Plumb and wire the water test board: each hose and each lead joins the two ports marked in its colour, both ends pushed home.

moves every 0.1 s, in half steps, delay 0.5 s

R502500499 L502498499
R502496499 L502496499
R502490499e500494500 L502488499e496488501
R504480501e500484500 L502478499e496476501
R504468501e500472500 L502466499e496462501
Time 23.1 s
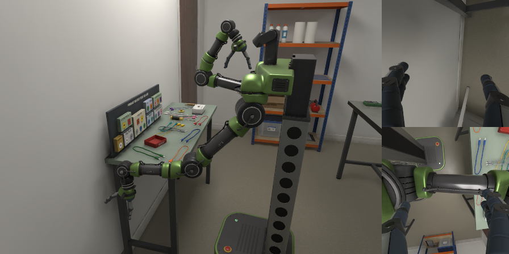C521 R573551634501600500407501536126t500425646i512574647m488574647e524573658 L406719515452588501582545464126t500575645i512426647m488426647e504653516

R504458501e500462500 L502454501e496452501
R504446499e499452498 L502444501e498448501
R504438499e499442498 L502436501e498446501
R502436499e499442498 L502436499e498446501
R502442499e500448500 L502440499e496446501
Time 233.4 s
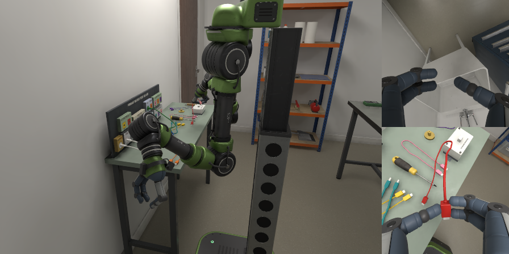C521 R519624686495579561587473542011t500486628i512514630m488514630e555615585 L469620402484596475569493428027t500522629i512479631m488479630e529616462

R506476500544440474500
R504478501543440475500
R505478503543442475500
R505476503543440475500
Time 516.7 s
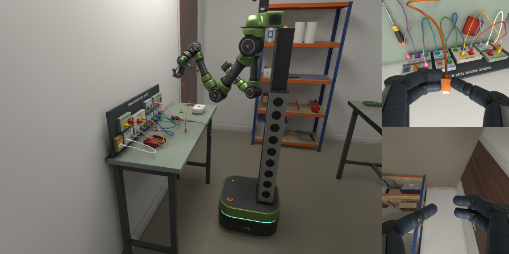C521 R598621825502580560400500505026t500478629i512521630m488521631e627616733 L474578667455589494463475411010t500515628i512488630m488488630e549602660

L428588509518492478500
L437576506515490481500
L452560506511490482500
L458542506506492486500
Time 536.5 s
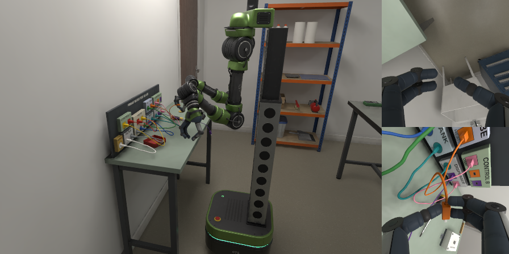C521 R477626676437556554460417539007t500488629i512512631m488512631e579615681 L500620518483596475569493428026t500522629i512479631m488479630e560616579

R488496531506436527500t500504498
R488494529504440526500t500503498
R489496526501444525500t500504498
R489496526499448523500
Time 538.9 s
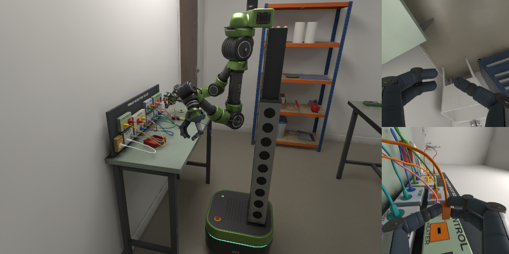C521 R451625702464481409518403513007t500488629i512512630m488512631e546601712 L500620518483595475569493428026t500522629i512479631m488479630e561616579

hold
R500498500504498499500
R499498502505498496500t500503499i500498499m500497499
R497498503507496496500
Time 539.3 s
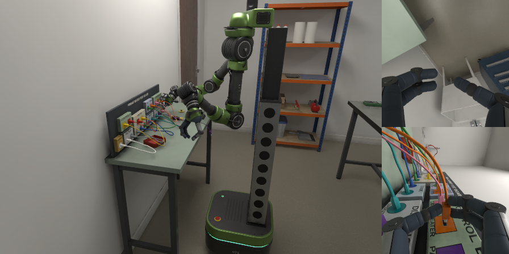C521 R447627703464481408518402513007t500488629i512512630m488512631e543599714 L500620518483595475569493428026t500522629i512479631m488479630e561616579

R497498503507496496500
R496498501
R494498502504498499500t500502499
R492498502
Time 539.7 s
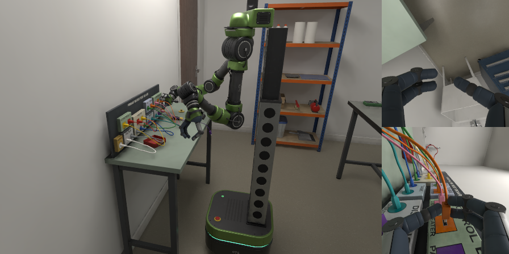C521 R447627703464482408518402512007t500488629i512512631m488512631e542598714 L500620518483595475569493428026t500522629i512479631m488479630e561616579

R490498503
R489498503
R487498504
Rt500503498m500496498
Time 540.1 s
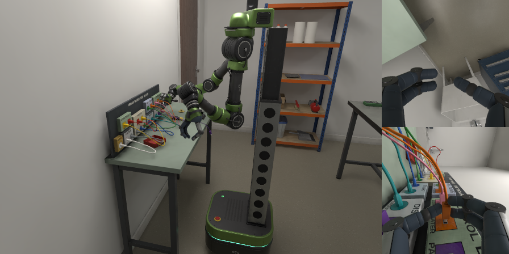C521 R446627704466487407515402508007t500488629i512512631m488513631e540596715 L500620518483595475569493428026t500522629i512479631m488479630e561616579

Ri500496498
hold
Rt500504499m500495498
Rt500504498
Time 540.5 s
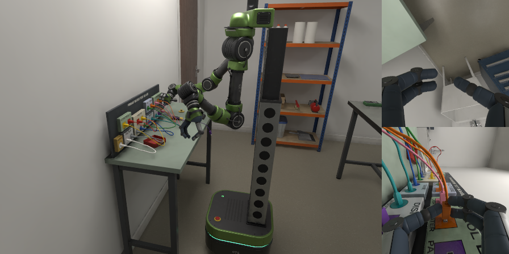C521 R445627704467487407515401508008t500488629i512512631m488512631e539595715 L500620518483595475569493428026t500522629i512479631m488479630e561616579

hold
R489498505500502500500t500503498
R483500507500504500500m500496498
R478500509500506500500t500502499
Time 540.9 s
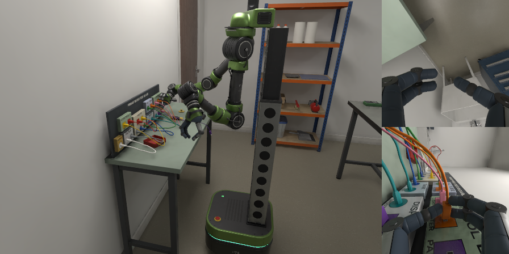C521 R444627704467487407515401508008t500488629i512513631m488512631e537594716 L500620518483595475569493428026t500522629i512479631m488479630e560616578

R476498511
R476498511
Rt500503499m500495498
R482498510
R492500507
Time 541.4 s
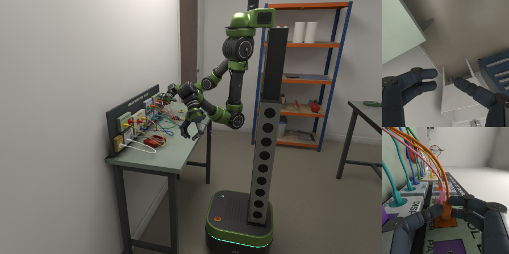C521 R444627704466488407515401508007t500489628i512514632m488513631e537594716 L501620518483595475569494428026t500522629i512479631m488479630e560616578

R499500504
R503500503499502498500
Rt500502499m500496498
R497500503i500495498
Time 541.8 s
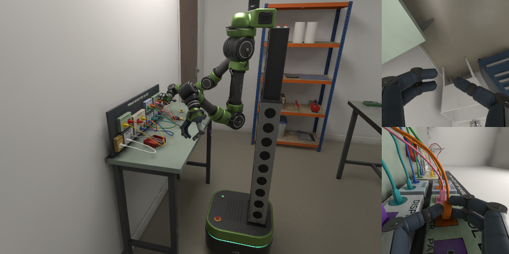C521 R443627704465487407515401507008t500489629i512514632m488513631e537593716 L501620518483595476569494428026t500522629i512479631m488479630e560616578

R493498504i500496498
Rt500501499
hold
hold
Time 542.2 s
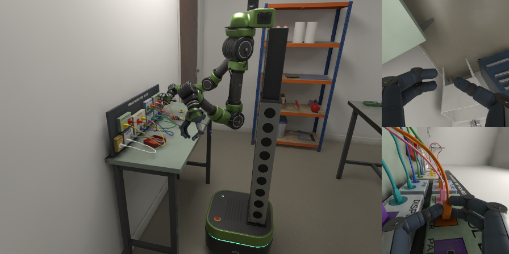C521 R443627704464488408515401507008t500489629i512514632m488513631e539596715 L500620518483595475569493428026t500522629i512479631m488479630e560616579

R488500508t500504498i500494497m500494497
R481500512t500511493i500488494m500489494
R475500514t500518486i500482489m500483489
R469498516t500520483i500479487m500480487
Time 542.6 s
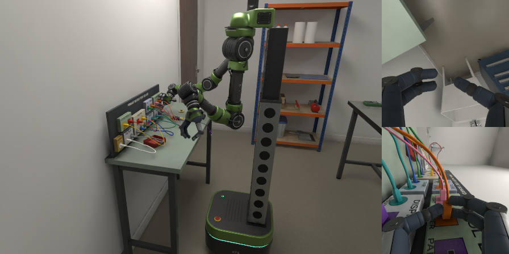C521 R443627704464488408515401507008t500488629i512514632m488513631e538595715 L500620518483595475569494428026t500522629i512479631m488479630e560616579

hold
hold
R483500511
R496502507
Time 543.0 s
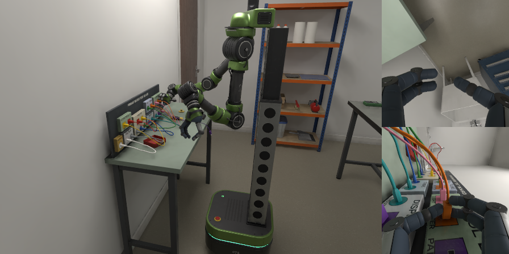C521 R443627704465488407515401508007t500489628i512514632m488513631e537594716 L501620518483595475569494428026t500522629i512479631m488479630e560616578

R502502506
R504502505
R500502506
R494502508
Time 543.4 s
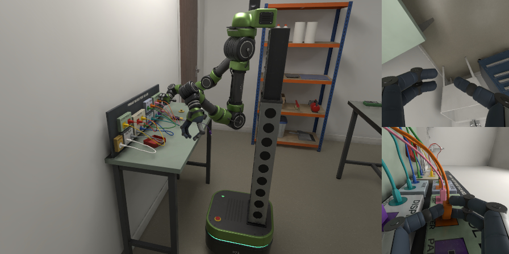C521 R443627704465487407515402508005t500491627i512514631m488512631e535592717 L502620518483595476569494428026t500522629i512479631m488479630e561616578

hold
hold
hold
hold
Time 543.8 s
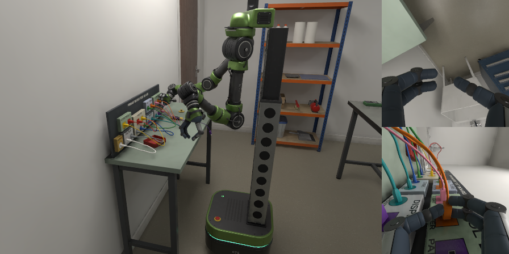C521 R443627704464487407515401508005t500491627i512513631m488513631e538595715 L500620518483595475569493428026t500522629i512479631m488479630e560616579

R497500505t500516487i500483489m500482489
R498500501t500506495i500492495m500492495
Rt500493501i500503499m500504499
Rt500488503i500508500m500508500
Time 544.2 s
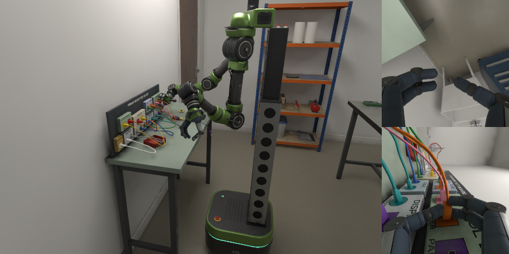C521 R443627704464487407515401508005t500491627i512513631m488513631e538594716 L500620518483595476569494428026t500522629i512479631m488479630e560616578

Rt500487503i500508500m500508500
R500496500t500492502i500507500m500506500
R504496499505502494500t500498500i500503500m500502500
R508494498509502489500i500501500
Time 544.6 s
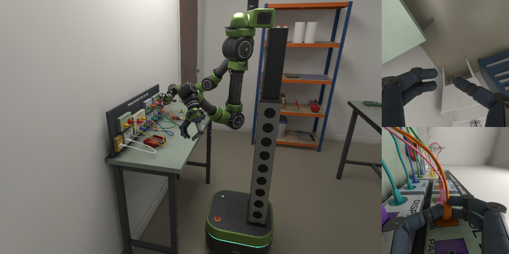C521 R443627704464487408515401507007t500489627i512513631m488514631e538595715 L500620518483595475569493428026t500522629i512479631m488479630e560616578

R508494500514504485500i500499500
R508496500514504483500
hold
hold
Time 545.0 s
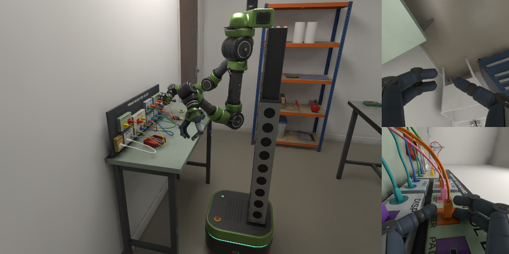C521 R443627704463488408514401507027t500478630i512522631m488521630e539596715 L500620518483595475569493428026t500522629i512479631m488479630e560616579

hold
Rm500499500
hold
hold
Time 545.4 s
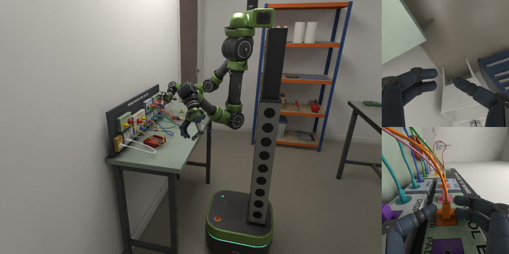C521 R444627704461498408506400500026t500478629i512521631m488521631e541597713 L500620518483595475569493428026t500522629i512479631m488479630e561616579

hold
hold
hold
R504498499
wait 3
R499498498t500504500i500496500m500496500
R499496496t500505500i500495500m500495500
Rt500505500i500495500m500495500
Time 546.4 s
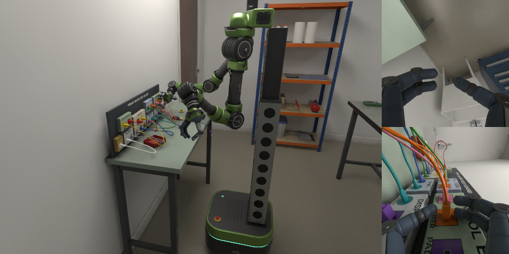C521 R444627704461499408505400499025t500478629i512521631m488520630e541598713 L500620518483595475569493428026t500522629i512479631m488479630e561616579

Rt500505500i500495500m500495500
R502498499t500505500i500495500m500495500
Rt500502499i500498499m500498499
Rt500508495i500494497m500494497
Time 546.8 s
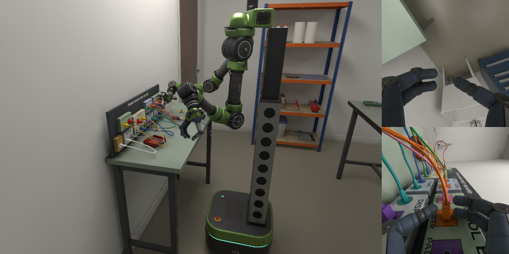C521 R444627704461499408505400499022t500480629i512519631m488518631e541598713 L500620518483595475569493428026t500522629i512479631m488479630e561616579

Rt500511492i500492495m500492495
Rt500511493m500492496
Rt500511494i500492497m500491496
Ri500493497
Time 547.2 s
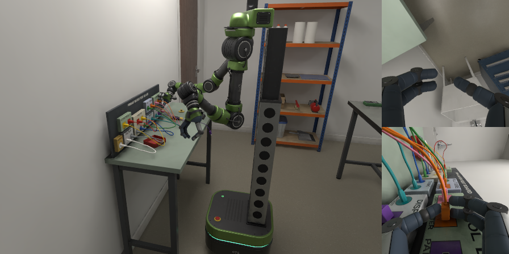C521 R443627704461499408505400499010t500486630i512513631m488513631e541598713 L500620518483595475569493428026t500522629i512479631m488479630e561616579

hold
Rt500510494
R500498500t500512493i500492496m500490495
R492498502t500518486i500486492m500485491
R485498505t500520484i500485491m500483490
R478496509i500484491m500482489
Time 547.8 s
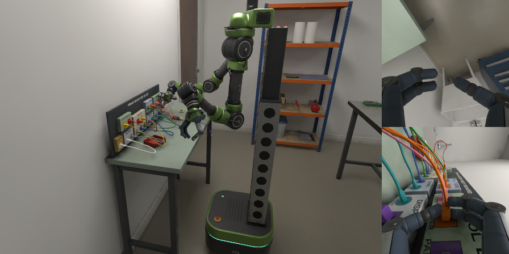C521 R443627704461499408505400499006t500488628i512511629m488512630e541598713 L500620518483595475569493428026t500522629i512479631m488479630e561616579

R472494511
R472494511
R476496511i500485491
R488498508
R501500502
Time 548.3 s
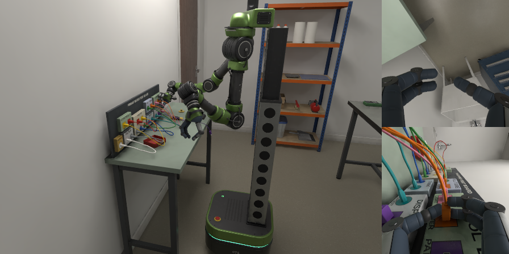C521 R443627704461499408505400499005t500489627i512510629m488512630e540596714 L501620518483595475569494428026t500522629i512479631m488479630e561616579

R506500500
R508500500502498499500
R502498501
R499498502
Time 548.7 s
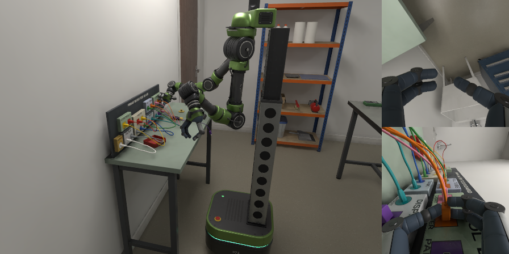C521 R443627704461499408505400499005t500489627i512510629m488512630e539596714 L501620518483595476569494428026t500522629i512479631m488479630e561616578

R497498503
hold
hold
hold
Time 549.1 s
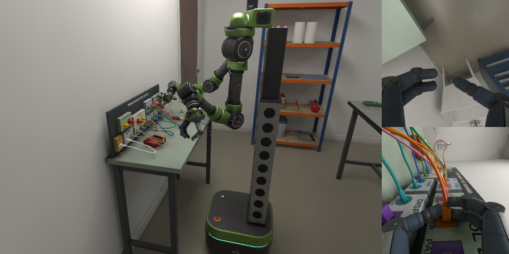C521 R443627704461499408505400499005t500489627i512510629m488512630e541598713 L500620518483595475569493428026t500522629i512479631m488479630e560616579

R498498501t500519485
R500498500t500513491i500491495m500488493
Rt500500498i500502499m500500498
Rt500490502i500510502m500508501
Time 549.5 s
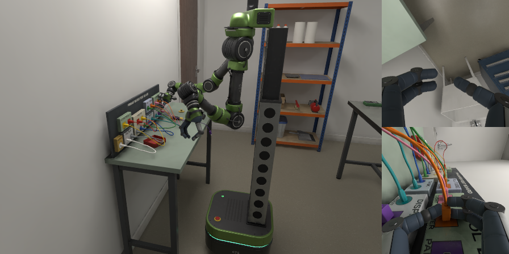C521 R443627704461499408505400499005t500489627i512510629m488512630e540597713 L500620518483595475569493428026t500522629i512479631m488479630e561616579

Rt500489502i500511502m500509501
R506498505t500490503i500511502m500509501
R525498513t500496502i500504501m500505501
R545498524502500499500t500499500
R571496522508500498500i500499500m500499500
R592492514515498493500
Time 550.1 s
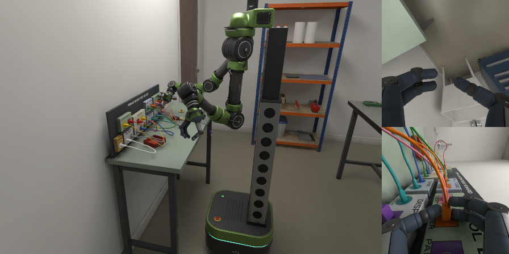C521 R443627704461499408505400499015t500484628i512515629m488516630e540597713 L500620518483595475569493428026t500522629i512479631m488479630e560616579

R603488496526496488500
R607486480537496485500
R608486470547496484500
R606488464556496485500
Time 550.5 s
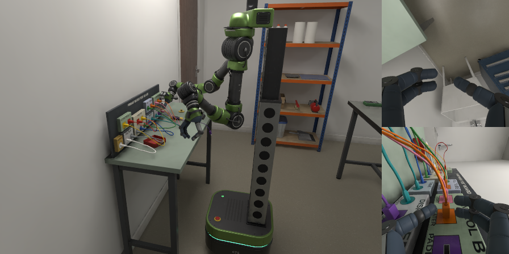C521 R449627707461501408504400497027t500477629i512522631m488522631e545600713 L500620518483595475569493428026t500522629i512479631m488479630e561616579

R604490465563500494500
R600490466567502501500
R600492464573500505500
R602494463576498502500
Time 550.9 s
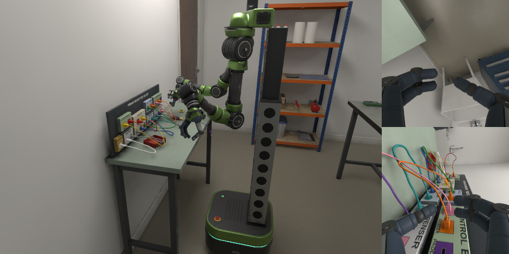C521 R464626706463518409498402481027t500478629i512521631m488521631e555607708 L500620518483595475569493428026t500522629i512479631m488479630e561616579

R600500464575494498500
R595508467571492493500
R589524469567492486500
R587540470565494480500
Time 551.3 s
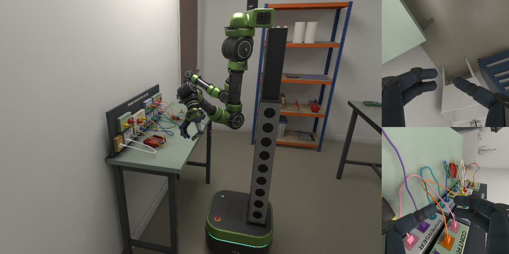C521 R484625700463556426495419441026t500478629i512521631m488521631e574614694 L500620518483595475569493428026t500522629i512479631m488479630e561616579

R585566470563496475500
R581586471560498471500
R574602474554500471500
R565606479544504472500
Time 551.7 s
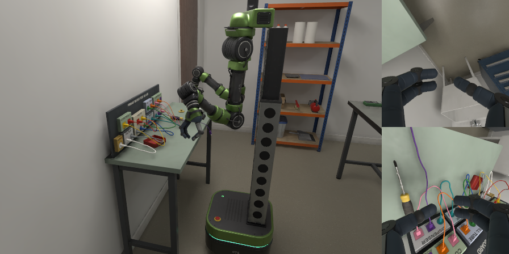C521 R500628694467584456496452412026t500478629i512521631m488521631e590616685 L500620518483595475569493428026t500522629i512479631m488479630e560616579

R546596486527510473500
R527576492511514476500
R511546497501512483500
hold
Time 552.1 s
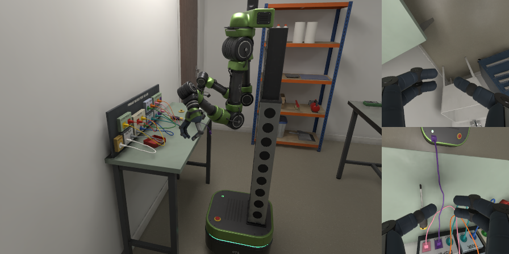C521 R513639690481597485493483402026t500478629i512521631m488521631e601616686 L500620518483595475569493428026t500522629i512479631m488479630e560616578

hold
R502500501
hold
hold
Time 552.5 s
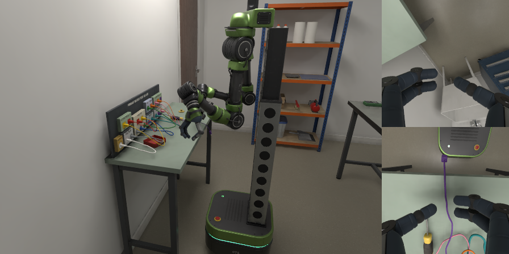C521 R521656688497600501485501401026t500478629i512521631m488521631e603615688 L500620518483595475569493428026t500522629i512479631m488479630e560616578

hold
hold
R500500500
hold
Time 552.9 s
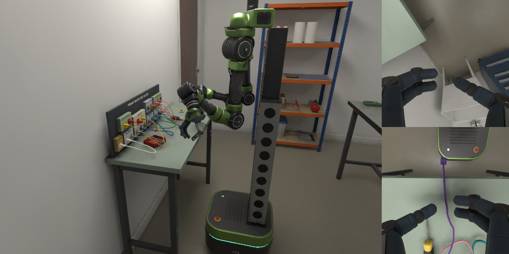C521 R521657688498600501484500401026t500478629i512521631m488521631e602615688 L500620518483595475569493428026t500522629i512479631m488479630e560616578

hold
R502500501
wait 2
R502512499t500505500i500495500m500495500
R502524499
R502536499
R502542499t500505498i500496498m500496498
R504542501t500500501i500499500m500499500
R504538501t500500501
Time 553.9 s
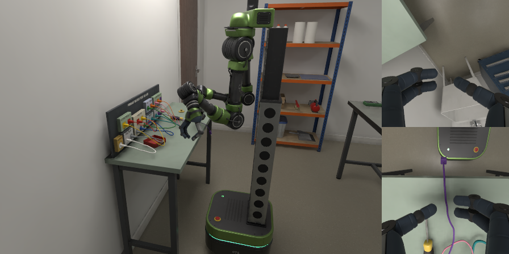C521 R521657688498600500484500401026t500478629i512521631m488521631e602615688 L500620518483595475569493428026t500522629i512479631m488479630e560616578

R502524501
hold
R502502499
hold
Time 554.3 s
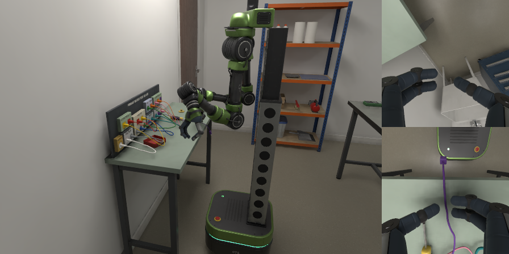C521 R521663688498600501484500401014t500484628i512516630m488515630e603615688 L500620518483595475569493428026t500522629i512479631m488479630e560616578

R502500499499500498500
hold
hold
hold
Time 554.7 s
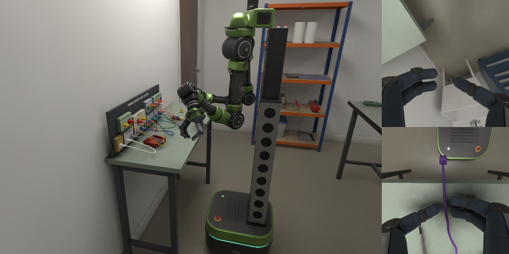C521 R521667688498600501484500401016t500483630i512516631m488516631e603615688 L500620518483595475569493428026t500522629i512479631m488479630e560616578

Rt500505500i500495500m500495500
hold
Rt500505500i500495500m500495500
Rt500505500i500495500m500495500
Rt500505500i500495500m500495500
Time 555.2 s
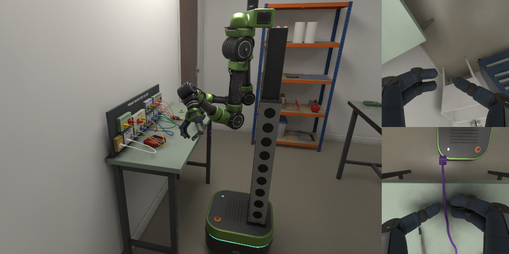C521 R521667688499600500484500401016t500483630i512516631m488516631e603615688 L500620518483595475569493428026t500522629i512479631m488479630e560616578

Rt500505500i500495500m500495500
Rt500506500i500495500m500495500
Rt500506499i500494499m500494499
Rt500501499i500494499m500494499
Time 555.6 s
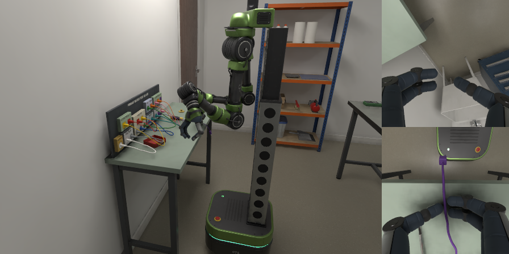C521 R521667688499600500484500401004t500489630i512510631m488510631e603615688 L500620518483595475569493428026t500522629i512479631m488479630e560616578

Rt500504497i500497498m500497498
R501486502501498502500t500507496i500495497m500496497
R494462502499496504500t500510494i500494496m500494496
R484440501497498511500t500510494i500493496m500493496
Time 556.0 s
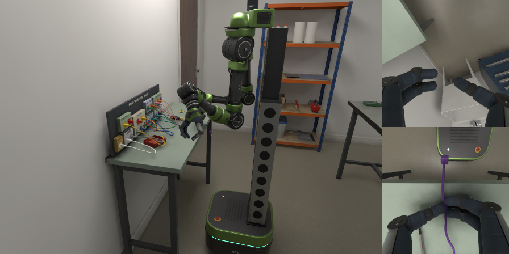C521 R521667688499600500484500401000t500492631i512508632m488507632e603615688 L500620518483595475569493428026t500522629i512479631m488479630e560616578

R471426500496504520500
R461426501488518531500
R456432501479536542500
R460442499470550547500
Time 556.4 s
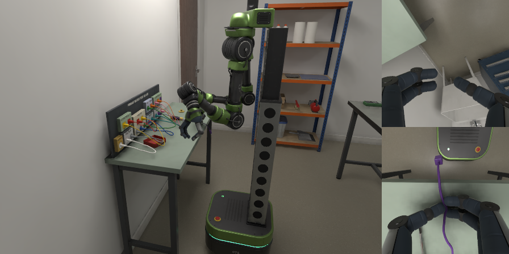C521 R521666688499600500485500401000t500493631i512506632m488506632e603615688 L500620518483595475569493428026t500522629i512479631m488479630e560616578

R463450496464560546500
R468458491460564541500
R471464486459566537500
R473470479455566532500
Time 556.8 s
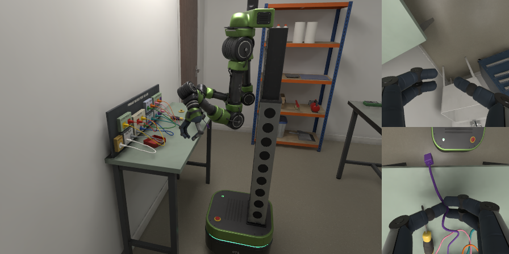C521 R515654688485599496480493402000t500494630i512506631m488505631e603615688 L500620518483595475569493428026t500522629i512479631m488479630e560616578

R475478472454566528500
R478482467452566521500
R478488463452564514500
R480492460452564508500
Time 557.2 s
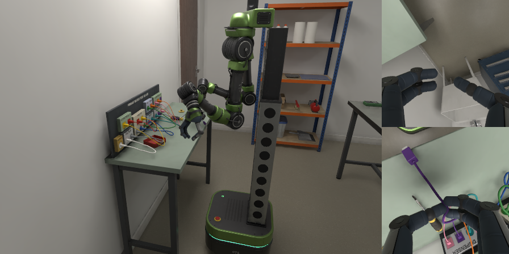C521 R507645686454588486450461422000t500494630i512506631m488505631e606615687 L500620518483595475569493428026t500522629i512479631m488479630e560616578

R482496455451562502500
R486498452451562496500
R488498445452560492500
R491510442461548487500
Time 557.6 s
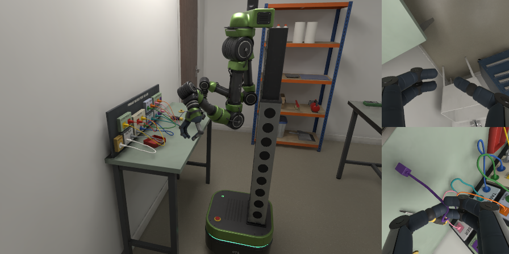C521 R502641681437576486434437460000t500494630i512506631m488505631e607614686 L500620518483595475569493428026t500522629i512479631m488479630e560616578

R493530443471532481500
R503554461485516479500
R509570489500502479500
R514582512511494480500
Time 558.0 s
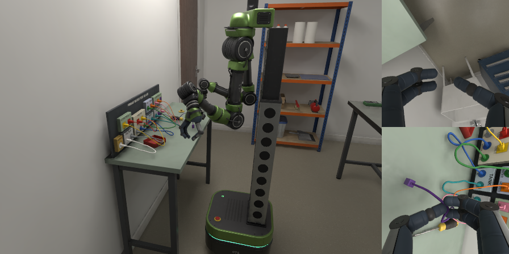C521 R499641674432573489427432500000t500495630i512506631m488505631e606615687 L500620518483595475569493428026t500522629i512479631m488479630e560616578

R516586526516492478500
R514584527516490476500
R509576522514490471500
R507558515511492474500
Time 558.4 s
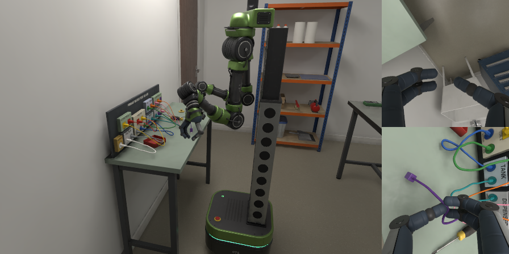C521 R498647665438578490422442524000t500495630i512506631m488505631e602615687 L500620518483595475569493428026t500522629i512479631m488479630e560616578

R503534510
hold
R502502501501500498500
hold
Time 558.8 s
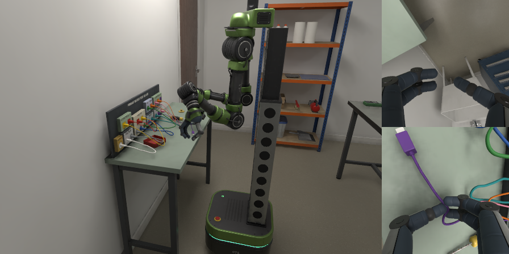C521 R501664669452587494413453514000t500495630i512506631m488505631e597616686 L500620518483595475569493428026t500522629i512479631m488479630e560616578

hold
Ri500494497
Rt500501497i500500498m500500498
Rt500490499i500510499m500510499
